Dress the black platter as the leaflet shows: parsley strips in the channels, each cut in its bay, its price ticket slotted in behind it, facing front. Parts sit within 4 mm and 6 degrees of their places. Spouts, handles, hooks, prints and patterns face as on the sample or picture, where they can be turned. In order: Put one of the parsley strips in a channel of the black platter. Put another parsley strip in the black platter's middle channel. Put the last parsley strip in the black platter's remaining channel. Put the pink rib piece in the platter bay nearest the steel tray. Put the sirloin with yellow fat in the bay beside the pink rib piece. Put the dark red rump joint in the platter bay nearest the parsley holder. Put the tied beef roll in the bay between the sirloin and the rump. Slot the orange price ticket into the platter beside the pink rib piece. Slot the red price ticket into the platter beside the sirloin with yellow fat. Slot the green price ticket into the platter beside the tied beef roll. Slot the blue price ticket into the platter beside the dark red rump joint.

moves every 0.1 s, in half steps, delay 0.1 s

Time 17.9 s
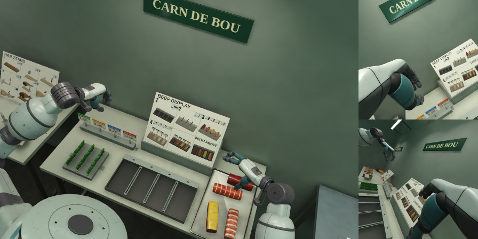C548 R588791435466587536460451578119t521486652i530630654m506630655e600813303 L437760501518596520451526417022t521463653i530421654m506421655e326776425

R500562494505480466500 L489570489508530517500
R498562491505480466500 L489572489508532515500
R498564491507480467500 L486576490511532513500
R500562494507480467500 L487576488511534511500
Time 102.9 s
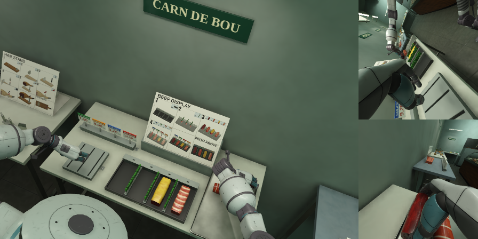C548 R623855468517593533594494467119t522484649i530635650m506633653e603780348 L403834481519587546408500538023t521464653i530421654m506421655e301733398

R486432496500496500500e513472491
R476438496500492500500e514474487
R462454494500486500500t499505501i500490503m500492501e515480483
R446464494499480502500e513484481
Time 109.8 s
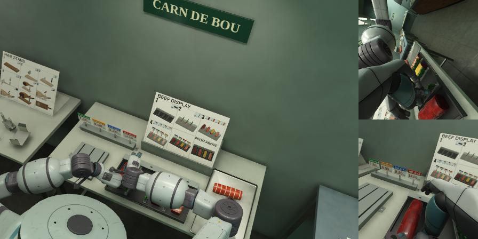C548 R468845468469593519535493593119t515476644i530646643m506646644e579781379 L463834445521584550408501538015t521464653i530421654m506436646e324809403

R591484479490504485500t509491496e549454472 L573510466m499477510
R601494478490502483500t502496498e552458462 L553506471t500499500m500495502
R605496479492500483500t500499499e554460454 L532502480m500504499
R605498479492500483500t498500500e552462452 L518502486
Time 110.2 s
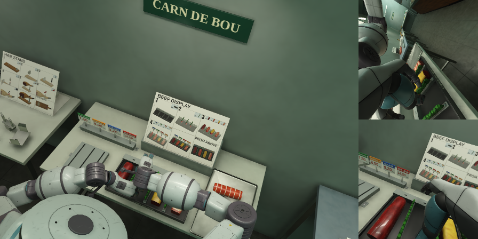C548 R487843463479597514535494593119t524469642i530646643m506646644e590773371 L477836438521584550408501538025t521463653i530420655m506415656e337821405

R605500479492500485500t496501500e550464451 L507500496m500507498
R604500476492498485500e549464447 Lm500506498
R605500479493498486500e546466446 Lm500502499
R605498480493498486500e541466447
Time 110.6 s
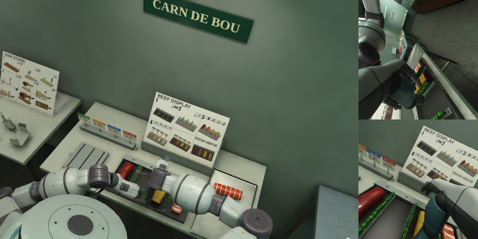C548 R509843458489599509534495594119t521470642i530646643m506646644e600765360 L478836437521584550408501538022t521463654i530420655m506421654e338822405

R605500479492500485500e539470446 Lm500499500
R605498479494500484500e535472447
R603498478494498484500e533472445
R603500478493498486500e529474446
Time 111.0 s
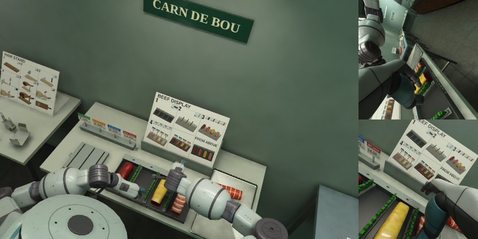C548 R532842453500600504533496594119t521470642i530646643m506646644e607760348 L478836437521584550408501538022t521463654i530420655m506421654e338822405

R605498480493500486500e527474447
R605500480492500485500e524478450
R602500482492498483500e521480454
R603498488494498484500e518480457
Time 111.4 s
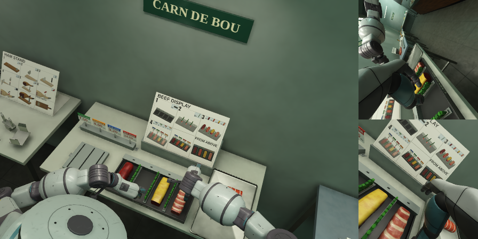C548 R554843448510599499532498595119t521470642i530646643m506646644e613755337 L478836437521584550408501538022t521463654i530420655m506421654e338822405

R603500495494500484500e516482463
R603500501494500484500e511484476
R601500509492498483500e506486485
R599500516492498483500e502488494
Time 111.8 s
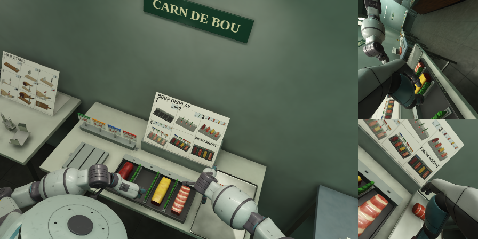C548 R577842447522597495531498595119t521470642i530646643m506646644e615751331 L478836436521584550408501538022t521463654i530420655m506421654e338823405

R595504523494500484500e499492504 L500500500
R586512525494500484500e497498512
R570522523495498486500e494504515
R551526518497498489500
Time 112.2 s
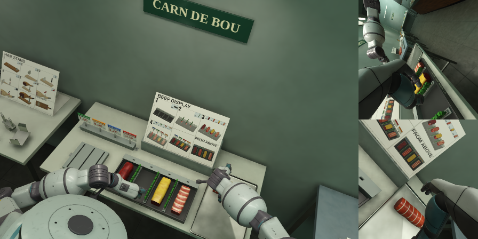C548 R596844451532594489530501595119t521470642i530646643m506646644e614750333 L478836436521584550408501538022t521463654i530420655m506421654e338822405

R530526510
R514518504
R506506502501500498500
hold
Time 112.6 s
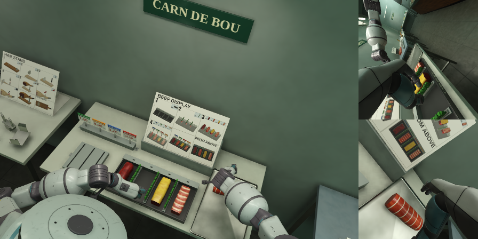C548 R602848453536593488529501596119t521470642i530646643m506646644e614752334 L478836437521584550408501538022t521463654i530420655m506421654e338822405

hold
hold
Lt500501500
Lt500508501i499490502m501506496
Lt499524503i496474503m501521478
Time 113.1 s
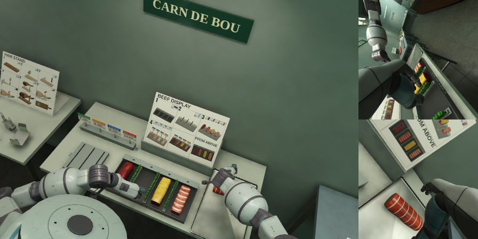C548 R603849453536592488529501596119t521470642i530646643m506646644e614752334 L478836436521584550408501538025t521465654i530418655m506422653e338822405

Lt500537501i494459500m502523459
Lt501537498i493463496m503516449
Lt501528496i495477495m502504464
Lm500500483
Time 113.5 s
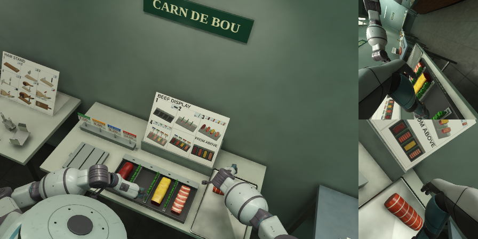C548 R603848453536592488529501596119t521470642i530646643m506646644e614752334 L478836436521584550408501538078t522508654i522373654m509446599e338822405

Lm500500494
Lm500500498
Rt500502502i500497502m500498502 Lt500495501i500503501
R500504500t500506504i500494504m500494504 Lt500491501i500506501
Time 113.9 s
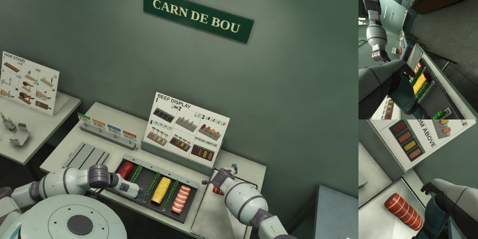C548 R603848453536592488529501596119t521471642i530645644m506646645e614752334 L478836436521584550408501538083t522512652i522372653m509446593e338822405

R499512502t501509506i500491506m500491506 Lt500489501i500509501
R499520502t501510506i500489507m500489507 Lt500489500i500509500
R499528502i500489506m500489506 Lt500490500i500507499
R498532499t500506503i500489505m500489504 Lt500490500
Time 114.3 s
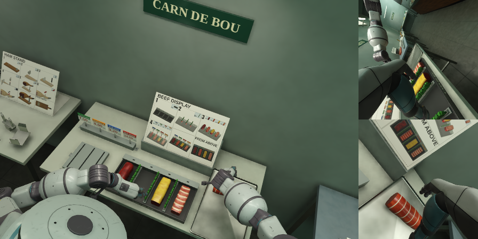C548 R603852453536592488529501596119t522481649i530633652m506634653e613754335 L478836436521584550408501538061t522497653i522386656m509446593e338822405

R498536499t500505503i500489503m500489502 Lt500489500i500505499
R498536501t500507503i500491501m500490500e495512509 Lt500489500i500507499
R499536502t500509502i500492500m500490500e495512511 Lt500489500i500509500
R499530502t500511502i500492500m500490500e496512507 Lt500490500i500510500
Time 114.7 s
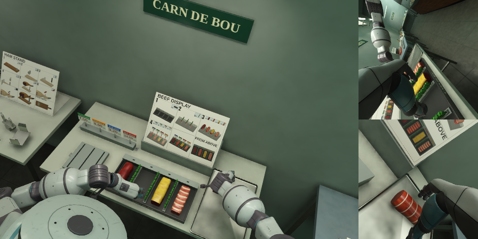C548 R602860453536592488529501596111t522489653i530620654m506620654e612757337 L478836436521584550408501538044t522484653i522395654m509446593e338822405

R501528498i500491500m500489500e497514503 Lt500493500i500511500
R501520498t500508500i500490500m500489500e499510502 Lt500498500i500505500
R501512498t500509500i500490500m500495500 Lt500498500i500505500
R500506500t500510499i500495500m500495500 Lt500500499i500502500
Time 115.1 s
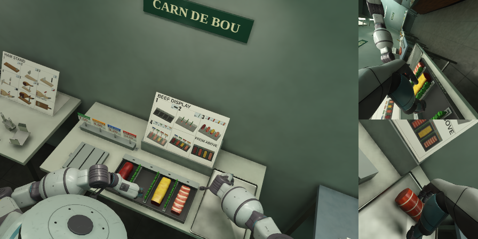C548 R602865453536592488529501596086t522501654i530608654m506608654e612760338 L478836436521584550408501538033t522478653i522404655m509446593e338823405

Rt500510500i500496500m500496500 Lt500502500i499500500
Rt500501500i500497500m500498500 Lt500501500i499500500
Rt499500500i500499500 Lt500496500i500505500m500500499
Rt500503500i500497500m500497500 Lt500498500i500502500m499500500
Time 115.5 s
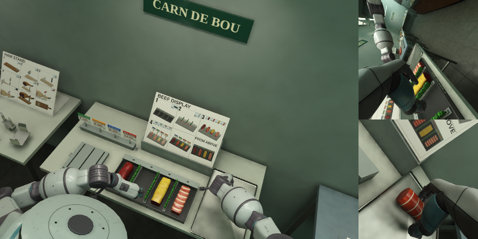C548 R602864453536592488529501596077t522507653i530604654m506605654e612760338 L478836436521584550408501538032t522478653i521406655m509446593e338823405

Ri500495500m500495500 Lt500497500i500503500m500500499
Rt500505500i500495500 Lt500501500i500499500m500500501
Rt500505500i500495500m500495500
Rt500505500i500495500m500495500 Lt500501500
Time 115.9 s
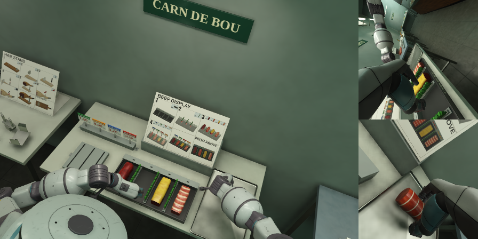C548 R602864453536592488529501596066t522513653i530598654m506600654e612760338 L478836436521584550408501538030t522477653i522407655m508446593e338823405

Rt500505500i500495500m500495500
Rt500504500i500495500m500495500
Rt500504500i500495500m500495500
Rt500504500i500495500m500495500
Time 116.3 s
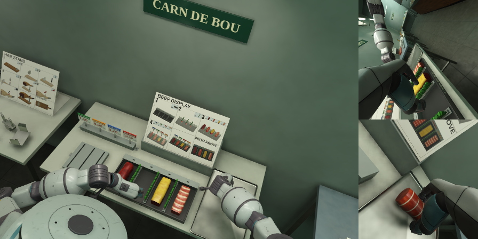C548 R602864453536592488529501596055t522518653i529592655m506593654e612760338 L478836436521584550408501538030t522477653i522407655m508446593e338823405

Rt500505500i501500500m499500500
Rt500505500i500501500
Rt500503500i500497500m500499500
Rt500507499i500494499m500496499
Rt500510499i500491499m500495499
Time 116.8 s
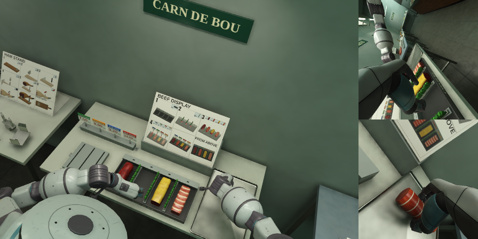C548 R602864453536592488529501596048t522522653i530590655m506591654e612760338 L478836436521584550408501538030t522477653i522407655m508446593e338823405

R500498500
R500494500t501511499i500492499m500495500
R500488500t501511498m500495499
R500476500t501511498i500492498m500495499
R500460500t500511498
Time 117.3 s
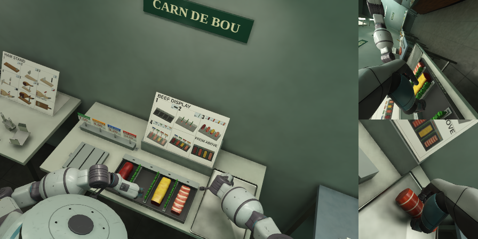C548 R602863453536592488529501596044t522524653i530588655m505589654e612759337 L478836437521584550408501538030t522477653i522407655m508446593e338823405

R498442499
R494434500e505466489
R487434501499496502500e505462491
R477440502499492504500t500510499i499492499m500496499e505466491
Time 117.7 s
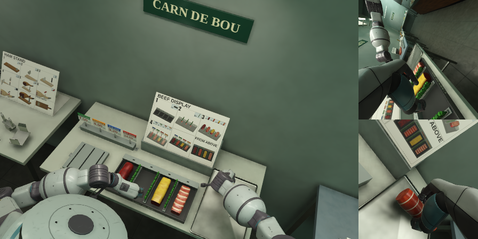C548 R602852453536593489529500596041t522526653i530587654m505588654e614753335 L478836437521584550408501538030t522477653i522407655m508446593e338822405

R465452501497488505500e504476493
R450460501496482507500e503478497
R435470503495476509500e499480502
R420480503495472509500e498486508
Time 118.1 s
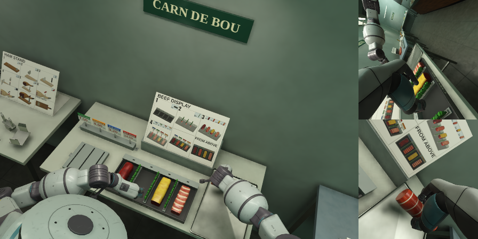C548 R593843454533594491518503598040t522526653i530586654m505587654e614748334 L478836437521584550408501538031t522477653i522407655m508446593e338822405

R410484505495468511500e494486513
R404492503493464512500e493490519
R403488507494464513500e492488521
R401492505494464515500e489492526
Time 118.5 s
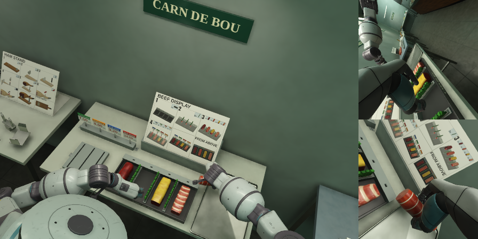C548 R574840455528596494494508600039t522527653i530585654m505586654e613746337 L478836437521584550408501538031t522477653i522407655m508446593e338822405

R403492505492466514500e488492530
R405490506494466513500e485490533
R401494505494464513500e484494537
R403490507494464515500e481494538
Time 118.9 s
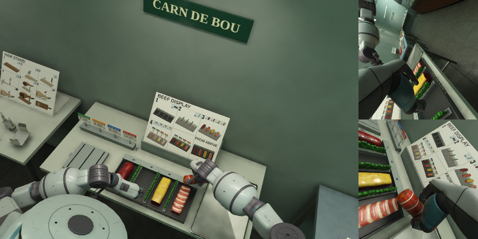C548 R554839456520598496468510594039t522527653i530585654m505586654e610744344 L478836436521584550408501538031t522477653i522407655m508446593e338822405

R403490507492464514500e478498544
R403490507494466513500e475502545
R403492505494466513500e472508549
R403492505494464515500e472514549
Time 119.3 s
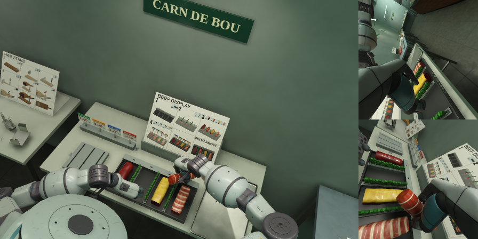C548 R533838458512599496444510582039t522527653i530585654m505586654e605744354 L478836437521584550408501538031t522477653i522407655m508446593e338822405

R403492507492464514500e470520550
R403492507493466512500e466526551
R403490507494466513500e463530552
R405494506494466513500e461534552
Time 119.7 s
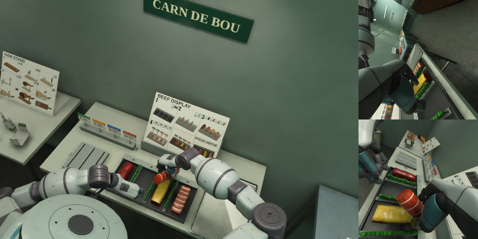C548 R512836460505600493424508565039t522527653i530585654m505586654e598749365 L478836437521584550408501538031t522477653i522407655m508446593e338822405

R412502505494468513500e460540549
R422502506495470511500e459538545
R437512504495476509500e463536538
R449526503496482507500
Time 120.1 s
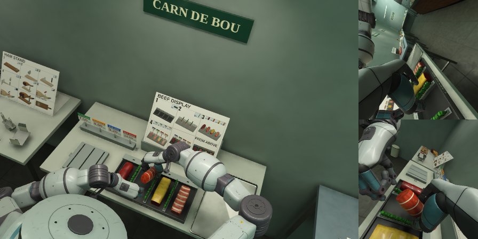C548 R494837461498599490411503545039t521527653i530585654m505586654e590757374 L478836437521584550408501538031t522477653i522407655m508446593e338822405

R466534503498488506500
R479538501
R492542500500498500500
R498538499e491518504
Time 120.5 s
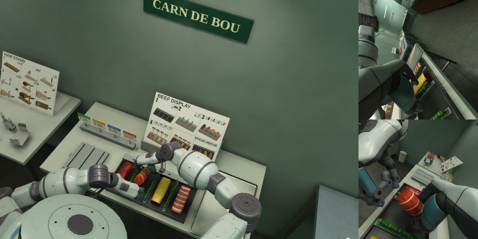C548 R487844461496599488408500538039t521527653i530585654m505586654e586765378 L478836437521584550408501538031t522477653i522407655m508446593e338822405

R501526498e496512501
R502512501e498506499
R500506500t500510498i500491498m501496499e500504500
R500500500
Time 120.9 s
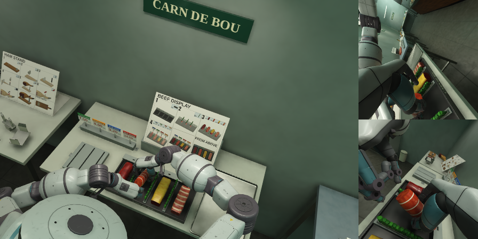C548 R487850461496599488408501538039t521527653i530585654m505586654e585767378 L478836437521584550408501538031t522477653i522407655m508446593e338822405

hold
hold
hold
R500500500 L501502502
R500504500502500501500 L502506507502500501500
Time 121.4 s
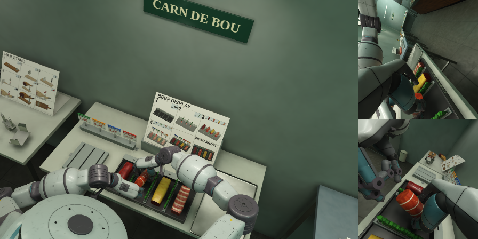C548 R487850461496599488408501538038t521527653i530584654m506586654e585767378 L478836437521584550408501538031t522477653i522407655m508446593e338822405

R500510500 L504510516
R500512500504498501500 L506514522
R499510502 L509518527
R499506502 L509518527
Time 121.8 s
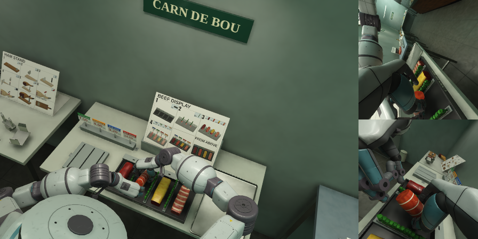C548 R487853461495599490407499537038t521527653i530584654m506586654e585769377 L479839440521584551408500538031t522477653i522407655m508446593e339823406

L510516525
L508514523
L507512519
Rt502511498m500497500 L505506512
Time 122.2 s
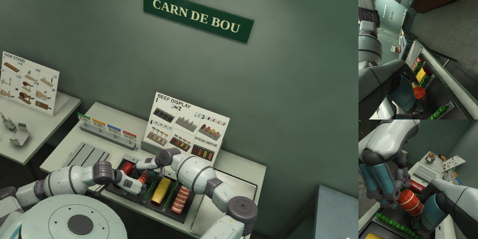C548 R487853462495599490407499537038t521527653i530584654m506585654e585769377 L481842446521584550408500538031t522477653i522407655m508446593e342824407

L502502507
L499500502
hold
hold
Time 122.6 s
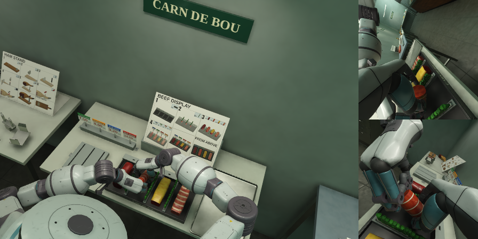C548 R487853462495599490407499537037t521527653i530584654m506585654e585769377 L482843447521584550408500538031t522477653i522407655m508446593e342824407

Rt501509499i500493499 Lt500499500i500502500
Rt501508499i500494499m500498500 Lt500495500i501505500
Rt501507499
Rt501507499i500495499m499499500 Lt500496500i501505500
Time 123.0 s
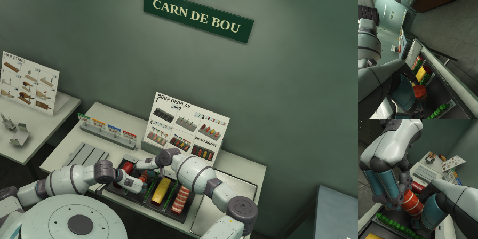C548 R487853461495599490407499537038t522527653i530584655m506585655e585769377 L482843447521584551408500538025t522474653i523411655m508446593e342824407

Rt501506499 Lt500497500i500505500
Lt500497500i500505500
Lt500497500i500505500
Rt500506499i500495499 Lt500499500i500502500m500500499
Lt500495499i500505499m500500496
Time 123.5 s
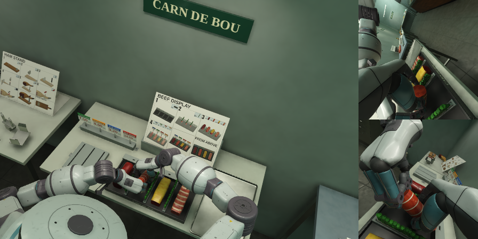C548 R487853461495599490407499537039t522526653i530585655m505585655e585769377 L482843447521584551408500538022t522472653i523415655m508446593e342824407

hold
Lt500493499i501507499m500500496
Lm500500496
Lm500500496
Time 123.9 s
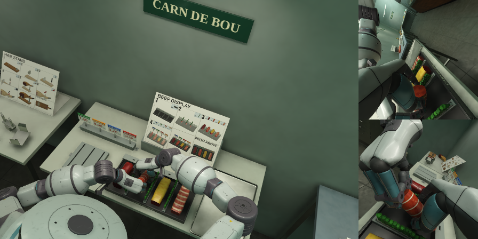C548 R487853461496599490407499537039t522526653i530585655m505585655e585769377 L482843447521584551408500538021t522471653i523415655m509445588e342824407

Lm500500496
hold
R500500500t500505499i500497499 Lt501492499i501508498m500500496
R500502500t500502500i500499500m500499500 L498502499502500499500t500490498i501511497m500500496
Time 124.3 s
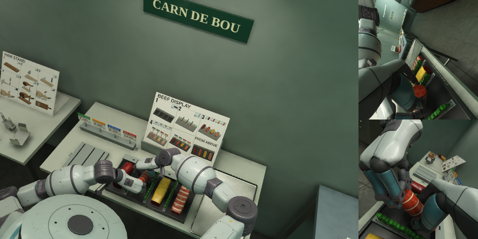C548 R487853461495599491407499537039t522526653i530585655m505585655e585769377 L482843447521584551408500538020t522471653i523415655m509445583e342824407

Rt500499500i500501500m500501500 L499506498505500497500t500489498
R500504500 L498510493509500496500m500499497
Rt500499500i500501500m500502500 L497516489512500495500t501489498
R500498500t500499500i500501500 L494522484516500494500
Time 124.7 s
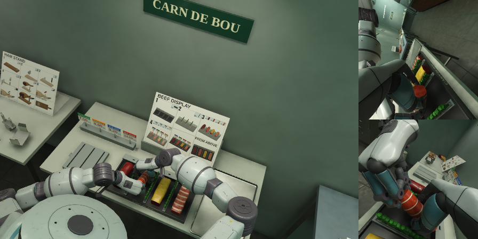C548 R487854461495599491407499537042t522524653i530587655m505585655e585770377 L481845446523580555408500538020t521471653i523416655m509445579e339825404

R498492499t500497500i500503500m500505500 L493528481521500491500
R498482501t500494500i500509500m500511500e501480502 L491532481525500490500
R499474502t500493500i500510500m500514500 L491536481528500489500
R501468504t499496500m501510500 L493538481528500489500
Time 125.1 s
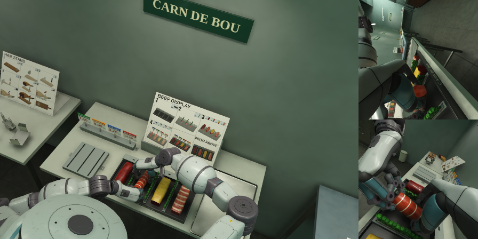C548 R487850462495599491407499537057t522518653i530595655m505596655e585767377 L480851443528568568408500538020t522471653i523416655m509444579e333828392

R501470502t499500500m501502500 L494540484525500490500
R501468502 L497534489523500492500
R503468503 L498528493521500491500
R501472502t500501500m500499500 L499524498516500494500
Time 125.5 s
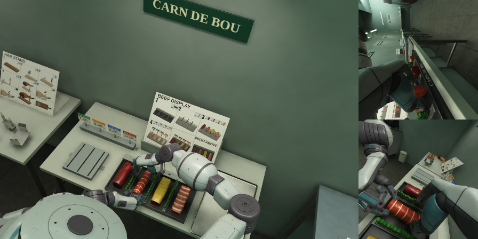C548 R488844462495599491407499537059t521518653i530598655m506598655e586764377 L479857441533553578408500538020t522471653i523417654m509444579e330832378

R499476502 L501518502512500495500
R499482502 L502512507509500496500
R501490502 L502510507
L502508507504500499500
